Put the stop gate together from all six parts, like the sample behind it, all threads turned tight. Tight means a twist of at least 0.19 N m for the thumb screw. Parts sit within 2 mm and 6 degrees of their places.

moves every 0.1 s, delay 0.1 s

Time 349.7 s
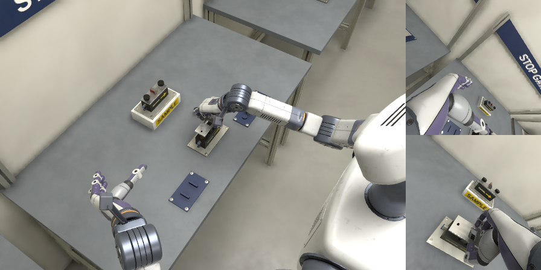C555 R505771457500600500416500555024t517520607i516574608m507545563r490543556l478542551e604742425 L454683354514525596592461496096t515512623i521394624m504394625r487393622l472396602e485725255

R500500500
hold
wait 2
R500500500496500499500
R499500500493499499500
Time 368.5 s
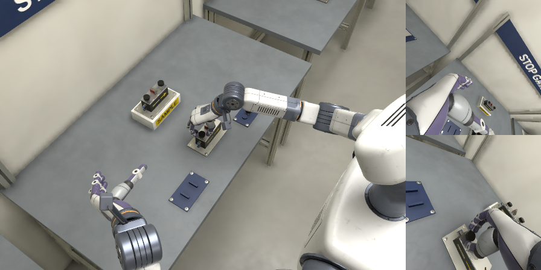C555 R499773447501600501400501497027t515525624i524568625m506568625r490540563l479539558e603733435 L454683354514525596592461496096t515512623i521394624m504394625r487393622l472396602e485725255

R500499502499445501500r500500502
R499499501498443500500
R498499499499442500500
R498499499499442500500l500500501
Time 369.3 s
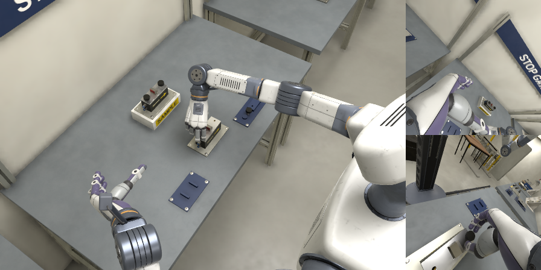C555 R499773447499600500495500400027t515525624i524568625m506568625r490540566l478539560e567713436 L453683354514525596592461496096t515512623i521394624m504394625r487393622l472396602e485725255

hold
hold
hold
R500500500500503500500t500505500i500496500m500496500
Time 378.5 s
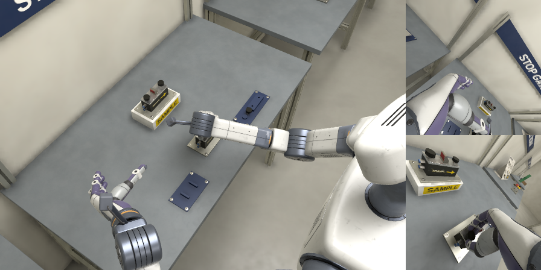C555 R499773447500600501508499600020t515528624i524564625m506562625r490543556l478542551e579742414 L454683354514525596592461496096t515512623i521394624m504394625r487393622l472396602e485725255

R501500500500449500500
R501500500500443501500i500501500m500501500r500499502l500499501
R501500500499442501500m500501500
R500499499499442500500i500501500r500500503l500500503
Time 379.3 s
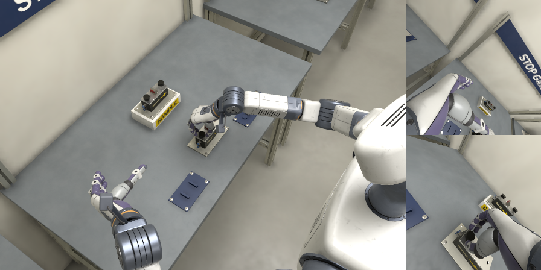C555 R499772447501600501401501517027t515526624i524568625m506568625r490542560l478541555e604731437 L454683354514525596592461496096t515512623i521394624m504394625r487393622l472396602e485725255

R500499502499452501500r500498504
R500500501499451500500l501499503
R500501499499448500500r500500502
R499500499499446500500r500500501
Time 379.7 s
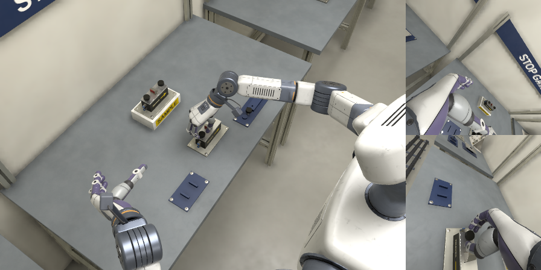C555 R499772447501600501414501448028t515525624i524568625m507568625r490540565l479539559e597721444 L454683354514525596592461496096t515512623i521394624m504394625r487393622l472396602e485725255

R499501499499444500500
R499501499499446500500
R500501499500457499500
R500501499500469499500
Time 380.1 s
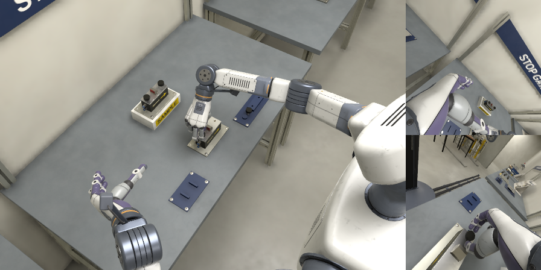C555 R499773447499600500475500403028t515525624i524568625m507568625r490540566l479539560e575714440 L454683354514525596592461496096t515512623i521394624m504394625r487393622l472396602e485725255

R501501500501484499500
hold
hold
R500500500
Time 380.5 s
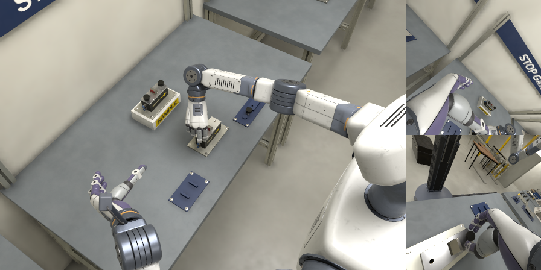C555 R499773447500600500503500400028t515525624i524568625m507568625r490540566l479539560e564710436 L454683354514525596592461496096t515512623i521394624m504394625r487393622l472396602e485725255

hold
hold
hold
R500501499
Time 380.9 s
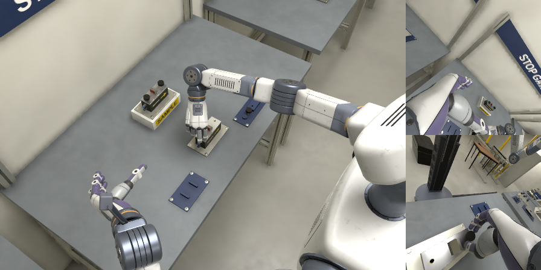C555 R499773447500600500503500400028t515525624i524568625m507568625r490540566l479539560e564710436 L454683354514525596592461496096t515512623i521394624m504394625r487393622l472396602e485725255

hold
hold
hold
R499500500500504500500t500504500i500496500m500496500
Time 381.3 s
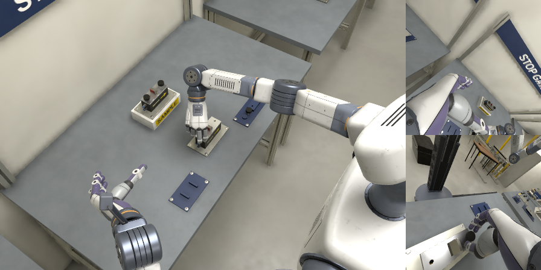C555 R499773447500600500503500400028t515525624i524568625m507568625r490540566l479539560e564710436 L454683354514525596592461496096t515512623i521394624m504394625r487393622l472396602e485725255

R500499500499509500500
R501500501500519500500t500504500i500496500m500496500e523508512
R501501500500529500500t500501500i500501500m500501500
R501500500500542500500t501509498i499497499m500497499r500500499l500500499
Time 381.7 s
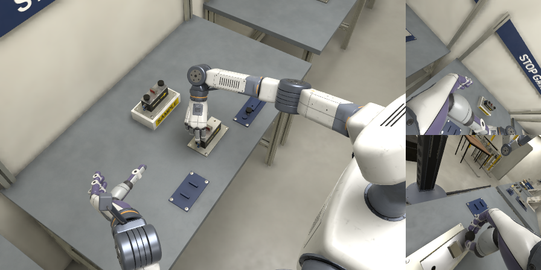C555 R499773447500600501484501401021t515528624i524564625m507564625r490540566l479539560e569712438 L453683354514525596592461496096t515512623i521394624m504394625r487393622l472396602e485725255

R501499500500551500500t502522493i498490497m499491496r500500497l500500497
R501499500500555501500t505534486i498484495m499485494
R500499499500554501500t506533485i498484494m499487494r500500497l501500497e553510508
R499499498499551502500t506533486i498482494m499485494r500500497l501501498e542511501
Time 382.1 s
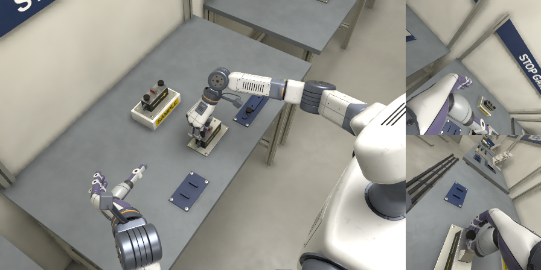C555 R499774447501600501423502436016t513531623i524563625m506562624r490540563l479539557e590719443 L454683355515525596592461496096t515512623i521394624m504394625r487393622l472396602e485725255

R499499498500548502500l501501498e531518492
R499498498500547501500t506531486i497483494m500486494r500500497l500500498
R499499499500548500500t507528489i497486495m500489495l500500498
R499499499500548501500t507523492i497490496m500491496r500501497l500500498e502521484
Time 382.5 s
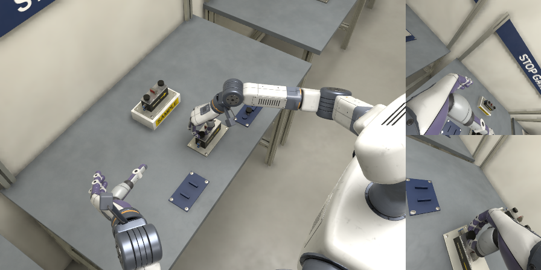C555 R499774447501600500400501500015t512531624i524562625m506561624r490540560l479540554e604725442 L454683354514525596592461496096t515512623i521394624m504394625r487393622l472396602e485725255

R499499498501551501500t506519494i498491497m500493497l500501498
R499499499501555500500t506516495i498492498m501494498r500501498l500501498
R498499499500557500500t505514496i499492498m501495498
R498499499500556500500t505514496m500495498r499501499l500501499
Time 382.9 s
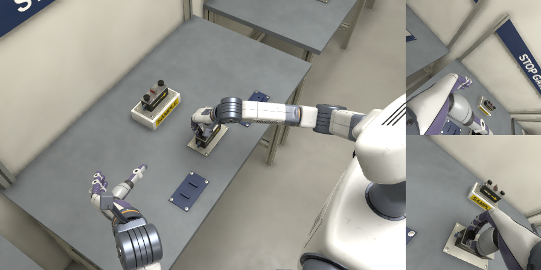C555 R499773447500600499427501568017t513531624i524563625m506562625r490541557l478541552e602735433 L454683355514525596592461496096t515512623i521394624m504394625r487393622l472396602e485725255

R498500499501557499500t504514496e454513469
R498500499501555499500r499501499
R498500499501544499500t505516495i498492497r500501499
R499500499501531499500t505517495m500494498
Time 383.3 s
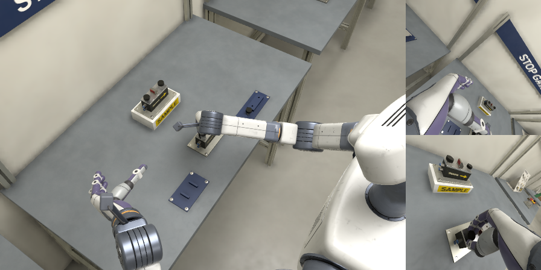C555 R499773447499600500495500600017t513530624i524562625m506562624r490542556l478542551e585741421 L454683354514525596592461496096t515512623i521394624m504394625r487393622l472396602e485725255

R499499499500517499500i498491497
Rt506519494i498490497m499493497
R499500500i498489496m499492496
hold
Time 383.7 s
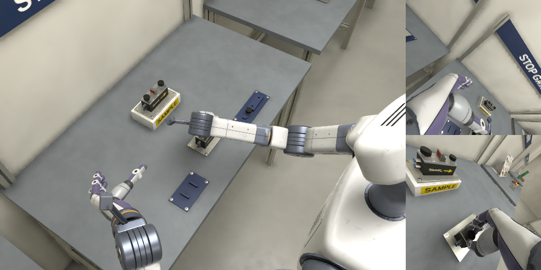C555 R499773447500600500516500599016t513531624i524563625m506562625r490543556l478542551e577741416 L454683354514525596592461496096t515512623i521394624m504394625r487393622l472396602e485725255

Rt506517494i498490496m500493497
R499500500500500500500t503508498i499495499m500497499
R499499500500498500500t500499500i500501500m500501500
R499499500500491501500t500498500i500502500m500503500
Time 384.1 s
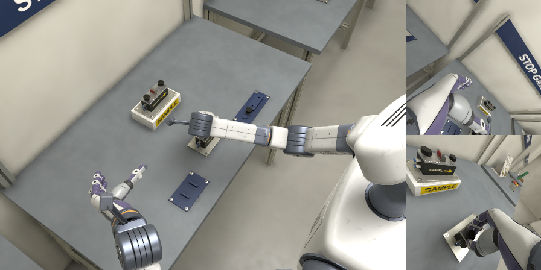C555 R499773447501600500516500599017t513530624i524563625m506562625r490543556l478542551e577741416 L454683354514525596592461496096t515512623i521394624m504394625r487393622l472396602e485725255

R499498500500481501500t500496500i500504500m500505500
R499497501500467500500e530499520
R500498501499453500500
R501500501499445500500r500500501l500500501
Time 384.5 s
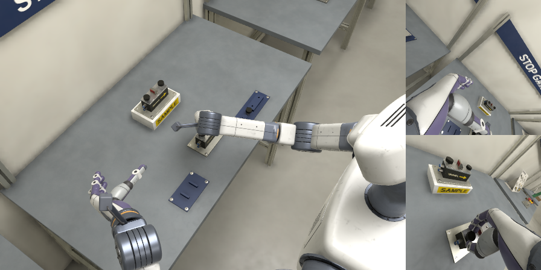C555 R498772447500600501481499598025t513527624i524567625m506567625r490543556l478542551e584741420 L454683354514525596592461496096t515512623i521394624m504394625r487393622l472396602e485725255

R502500499500442500500t501499500r500500503l501498503e545484533
R501500499500442500500m500501500r500499503l500499503
R500500500499442501500t501499500r500498507l501498505
R500500500499445501500l500499503
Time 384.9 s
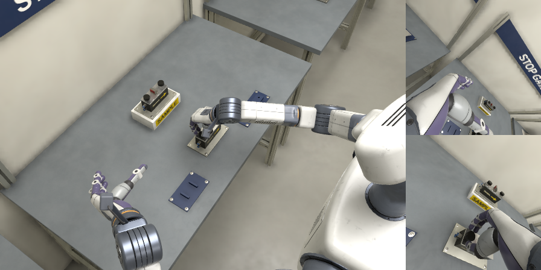C555 R499773446501600501415501552027t514526624i524568625m506568625r490542559l478541554e601735433 L454683354514525596592461496096t515512623i521394624m504394625r487393622l472396602e485725255

R500499501499449501500t501500500i500501500r500500504l500500503
R500500500499451501500r500500502l500500502e495468523
R500500501499453501500r500500502e486465522
R500499503499454501500
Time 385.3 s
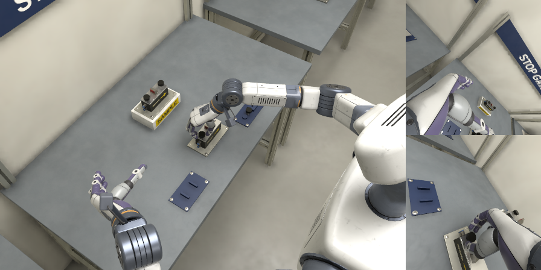C555 R499773446501600501402501481028t515525624i524568625m506568625r490541565l478540558e604723443 L454683354514525596592461496096t515512623i521394624m504394625r487393622l472396602e485725255

R500499502499452500500l501500501
R499500499499448500500
R499500499499445500500
R499501499500443500500
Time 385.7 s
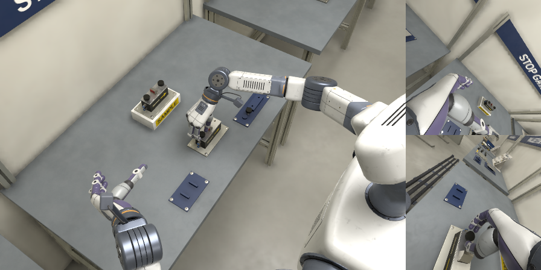C555 R499773447500600500438500421028t515525624i524569625m506568625r490541566l479539559e591717445 L454683354514525596592461496096t515512623i521394624m504394625r487393622l472396602e485725255

R500501499500450500500
R500501499500461499500e450479483
R501501500500476498500
R501500501501490499500
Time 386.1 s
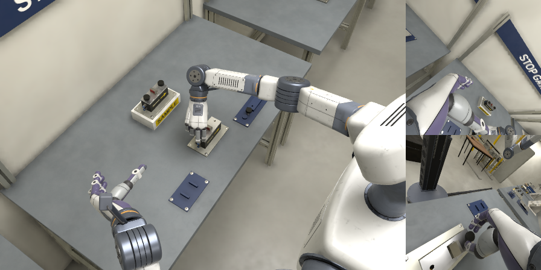C555 R499773447499600500498500400028t515525624i524569625m506568625r490541566l479540559e568710438 L454683354514525596592461496096t515512623i521394624m504394625r487393622l472396602e485725255

hold
hold
R500500500500500499500
hold
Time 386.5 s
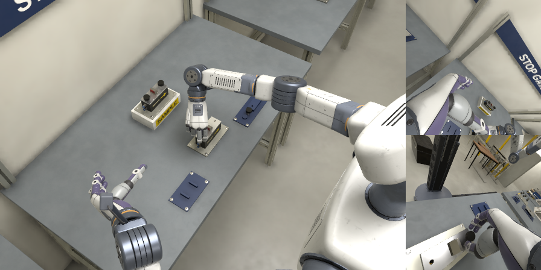C555 R499773447500600500503500400028t515525624i524569625m506568625r490541566l479540559e565708437 L454683354514525596592461496096t515512623i521394624m504394625r487393622l472396602e485725255

hold
R500500500500503500500t500504500i500495500m500496500
R500500500500508500500
R501500501500519500500t500499500i500495500m500496500
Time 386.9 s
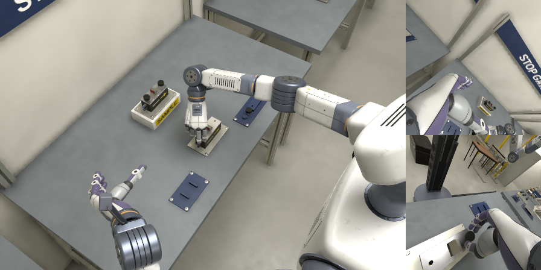C555 R499773447500600500500500400025t515526624i524566626m506566625r490541566l479540559e564708437 L454683354514525596592461496096t515512623i521394624m504394625r487393622l472396602e485725255

R501500500500530500500t500501500i500498500
R501500500500542501500t501509498i499496499m500498499r500500499e553514520
R500500501500551501500t502523493i498490496m500492496r500500497l500500498
R501500500499554501500t504534486i498484494m499486494
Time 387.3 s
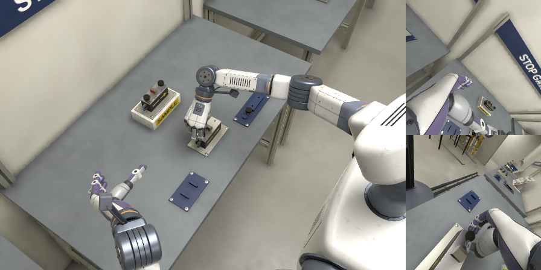C555 R499773447501600501453501412019t514528624i523563625m506563624r490541565l479540559e579713443 L454683354514525596592461496096t515512623i521394624m504394625r487393622l472396602e485725255

R500499499499552501500t506533486i498482493m499487494r500500497l500500497
R500499498500550501500t507533486i497482493m500487494r500500497
R499498497500548501500i496481493l501501498e531511499
R499498497500547501500t508530487i497482493m500488495r500500497l501501498e522527486
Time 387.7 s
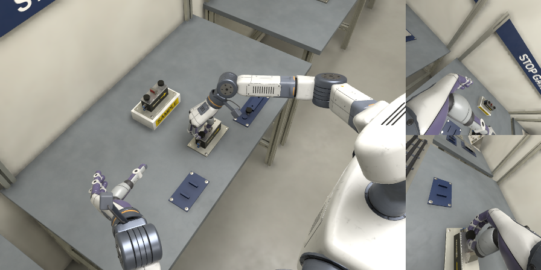C555 R499774447501600500406501466015t512532623i524562625m506561624r490540561l479540556e599716447 L454683355514525596592461496096t515512623i521394624m504394625r487393622l472396602e485725255

R499498497500549501500t508527489i498484494m499489495l500501498e512541473
R499499498500552501500t508524492i498487496m499491497r500501497l500500498e502540469
R499499498500555500500t508521493i497488496m500492497l500500498
R499499498501555500500t508518494i497490496m500494497r500501498l500501498
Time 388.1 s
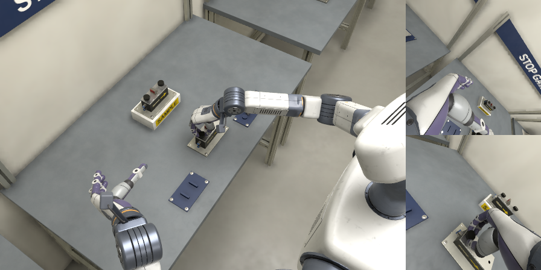C555 R499774447500600499407501536015t512531624i524562625m505561624r490541558l479541553e605729439 L454683355514525596592461496096t515512623i521394624m504394625r487393622l472396602e485725255

R498499498501556500500t507516495i498490497m500495498r500501498
R498499498501557500500t506514496m500496498l500501499
R498499499501557500500t505516495i498488496m500495498r499501499
R497500499501553499500t505518495r499501499e452506471
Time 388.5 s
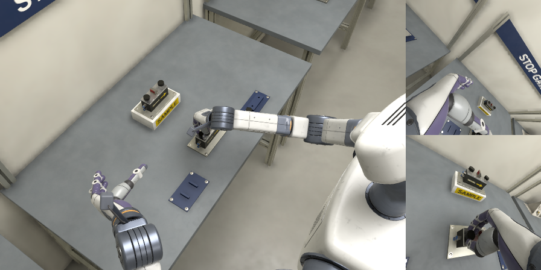C555 R499774447500600499461500592016t514530624i524563625m506561624r490542556l478542551e594740426 L454683355514525596592461496096t515512623i521394624m504394625r487393622l472396602e485725255

R497500499500543499500t505519494i498488496m500494498
R498499499500530499500t506521493i498487495m500494497
R498500499501516499500t507520493i498487496
Rt507519494
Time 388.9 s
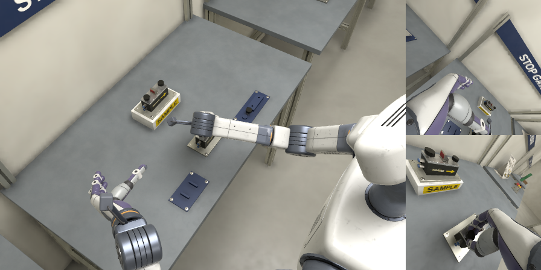C555 R499773447500600500514500599016t513531624i524563625m506561624r490543556l478542551e579741416 L454683354514525596592461496096t515512623i521394624m504394625r487393622l472396602e485725255

R499499500500501500500i498488496m500494497
hold
Rt506516495i498488496m500494498
R498499500500499500500t502507498i499495498m500498499
R498499500500497500500t500499500i500501500m500501500
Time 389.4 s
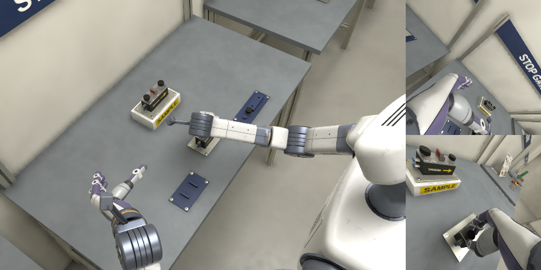C555 R499773447500600500517500599016t514531624i524563626m506561624r490543556l478542551e577741415 L454683354514525596592461496096t515512623i521394624m504394625r487393622l472396602e485725255

R498499500500489500500t500498500i500503500m500503500
R498498500500479500500t500496500i500504500m500505500
R498497501499465500500
R499498501499452500500e542495528
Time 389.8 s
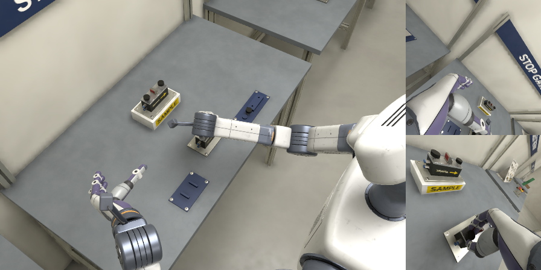C555 R499773447500600501501499600022t514528624i524566626m506564624r490543556l478542551e581741418 L454683354514525596592461496096t515512623i521394624m504394625r487393622l472396602e485725255

R501500500500444500500
R501500500500442501500t501499500i500501500m500501500r500500503l501498502
R501500500499442501500m500502501r500499504l500499503
R500500500499443500500r500498507l501498506
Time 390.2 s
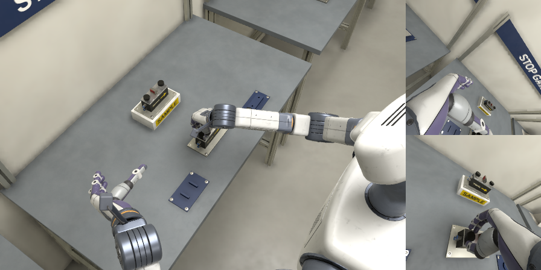C555 R499773447501600500433500574026t514526624i524568626m506566624r490543556l478541551e598738430 L454683354514525596592461496096t515512623i521394624m504394625r487393622l472396602e485725255

R499499500500445501500r500499504l500499504
R499499501499448501500r500501503e505471525
R500499501499451501500r500500502l500500502e495466525
R500500501499453501500i500499500r500500502l501499502e486466521
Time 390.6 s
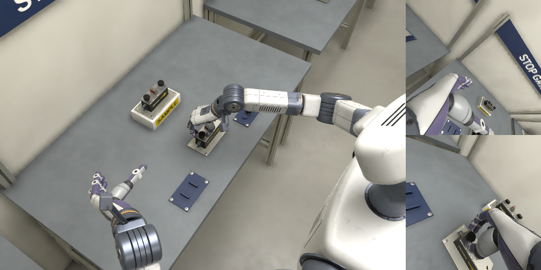C555 R499773446501600501400501505028t515526624i524569626m506568625r490541563l478539557e604727441 L454683354514525596592461496096t515512623i521394624m504394625r487393622l472396602e485725255

R500500502499453501500l501500502
R500500502499451500500r500500501
R499500500499448500500r500499501l500500501
R499500499500444500500
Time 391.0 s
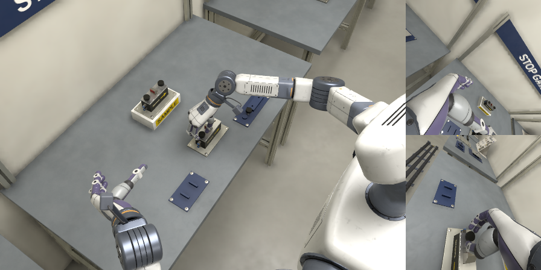C555 R499773447500600500419501441027t515525624i524568626m506568625r490541565l479539559e595718445 L454683354514525596592461496096t515512623i521394624m504394625r487393622l472396602e485725255

R499501499500443500500r500499501
R500501499500450499500
R500501499500463499500e452479484
R501501500500478499500
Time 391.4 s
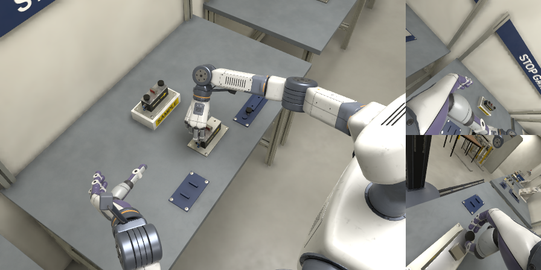C555 R499773447499600500483500401027t515525624i524568626m506568625r490540566l478539560e572712439 L454683354514525596592461496096t515512623i521394624m504394625r487393622l472396602e485725255

R501500501
hold
hold
hold
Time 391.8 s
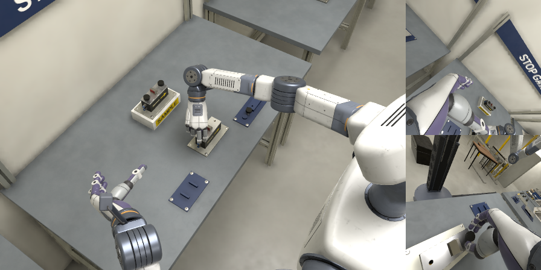C555 R499773447500600500503500400028t515525624i524568626m506568625r490540566l478539560e564708437 L454683354514525596592461496096t515512623i521394624m504394625r487393622l472396602e485725255

R499500500500503500500t500504501i500494500m501495500
R500500500500508500500
R501500500500519500500t500504500i500495500m500495500
R501500500500530500500t501505498i499498499m500499499
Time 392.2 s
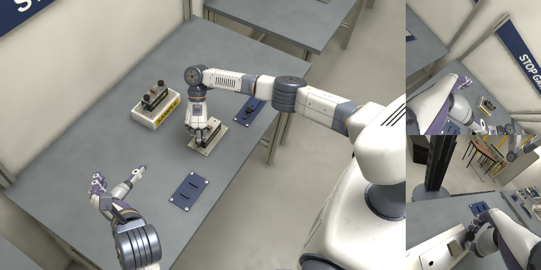C555 R499773447500600500498500400022t515527625i524564626m507564625r490540566l478539560e566709437 L453683354514525596592461496096t515512623i521394624m504394625r487393622l472396602e485725255

R501500501500542500500t502514496i499495498m499496498r500501498l500501498
R501500500500551500500t504523492i498490496m499492496r500500497l501500497e559514518
R501499499500553500500t505531488i498485494m499487494r500500497l501501497
R500499499500552501500t505531487i497483494m500487494r500500497l501501497
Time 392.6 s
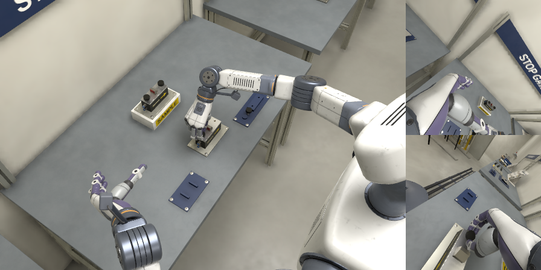C555 R499774447501600501445501417017t513530624i524562625m506562624r490541564l478539558e585715444 L454683355515525596592461496096t515512623i521394624m504394625r487393622l472396602e485725255

R500499499500550501500t506532487i497482494m500485494r500500497
R500499498500548502500t506530488i497483494m500486494r500500497l500500498e532512498
R499499498500548501500t506528489i497485494m499487494r500500497l500500498e522528485
R499499498500549501500t506523492i498489496m499490496l500500498e512542473
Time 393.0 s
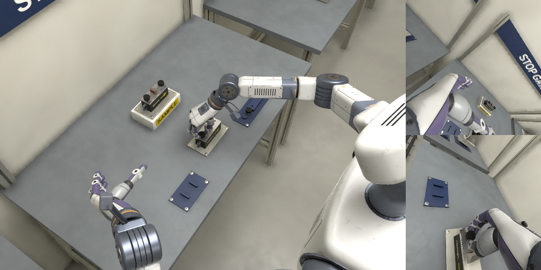C555 R499774447501600500404501474015t512531624i524561625m507561625r490540561l479540555e602718447 L454683354514525596592461496096t515512623i521394624m504394625r487393622l472396602e485725255

R500499498500552501500t506517495i498492497m499493497r500501497l500501498e502541469
R500499499500554500500t506514496i499493498m500494498l500501498
R499499499501556500500t505512497i499494498m500495498
R499500499501556500500i499492498r500501499l500501499
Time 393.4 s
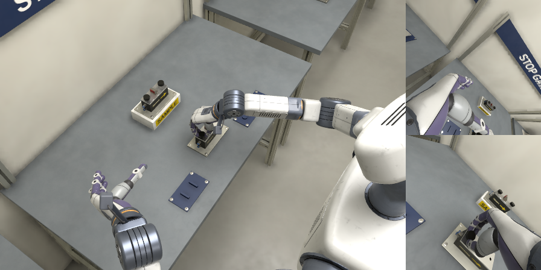C555 R499774447500600499411501545016t513530624i524562625m506562625r490541557l478541552e604733436 L454683355514525596592461496096t515512623i521394624m504394625r487393622l472396602e485725255

R499500499501556500500m500494497
R499500499500557499500t504516496i498491497m500493497r500501499
R499500499500553499500r499501499e452505471
R499500498501544499500
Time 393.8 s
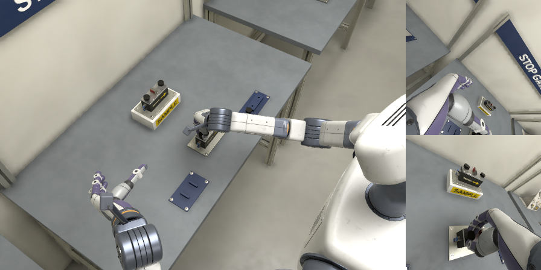C555 R499774447499600499470501595017t513530624i524562625m506561624r490542556l478542551e589741422 L454683354514525596592461496096t515512623i521394624m504394625r487393622l472396602e485725255

R499500498501530499500t504515495
R499500499500516499500t505514496m499494497r500501500
Rt505513496
Rt505514496
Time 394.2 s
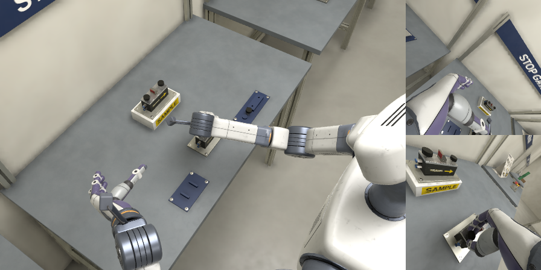C555 R499774447500600500516500599016t513530624i524562625m506562625r490543556l478542551e577741415 L454683354514525596592461496096t515512623i521394624m504394625r487393622l472396602e485725255

hold
Rt505513496
R499500500500499500500t502506499i499496499m500497499
R499500500500497500500t500499500i500501500m500501500
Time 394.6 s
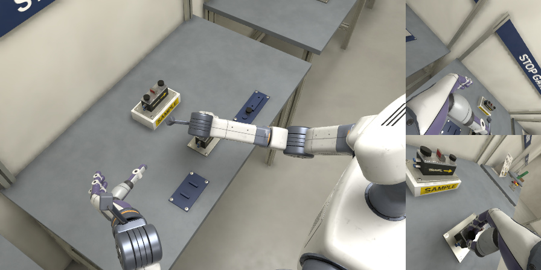C555 R499774447500600500516500599016t513530624i524562625m506561625r490543556l478542551e577741415 L454683354514525596592461496096t515512623i521394624m504394625r487393622l472396602e485725255

R500499500500490500500t500497500i500503500m500503500
R499498500499480501500t500496500i500504500m500505500
R499498501499466501500t500496500
R500498501499453500500t500498500i500502500e542495529
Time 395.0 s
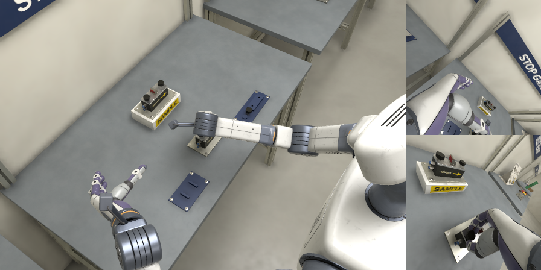C555 R499773447500600500495500600024t513527624i524566626m506565625r490543556l478542551e581742417 L454683354514525596592461496096t515512623i521394624m504394625r487393622l472396602e485725255

R501500500500445500500i500502500m500502500
R501499500500442500500t501500500i500501500r500500503l500500503
R501500499499442500500t502500500r500498506l501498505
R500500500499443501500r500496505l501498506
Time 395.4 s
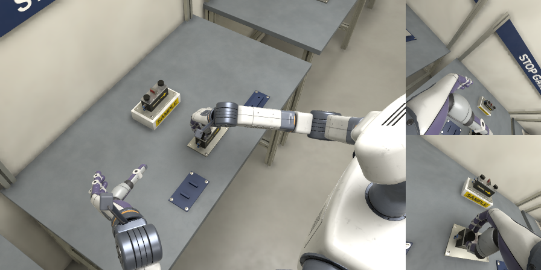C555 R499773447501600501426501567027t513526624i524568626m506568625r490543558l478542553e598738429 L454683354514525596592461496096t515512623i521394624m504394625r487393622l472396602e485725255

R500499501499445501500r500498505
R500499501499449501500r500499504e505471525
R500499501499451501500r500501503l500500502e495467525
R500500501499453501500r500500502e486467521
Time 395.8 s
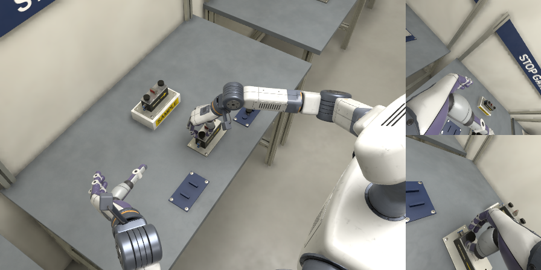C555 R499773446501600501400501496027t515526624i524568626m506568625r490540564l479540558e604727441 L454683354514525596592461496096t515512623i521394624m504394625r487393622l472396602e485725255

R500500502499454501500
R500500502499451500500r500500501l500499501
R499500500499447500500
R499500500499445500500
